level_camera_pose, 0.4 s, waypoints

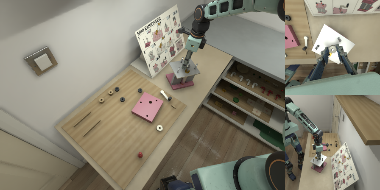R 269 590 614, 0 100 0, 44 0 90, 29. Base. Camera 743, 4 83 56, 100 -4 0
R567648403500600500544500590029 B500500500

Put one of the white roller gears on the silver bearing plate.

R567648403500600500545500589000 B501499500
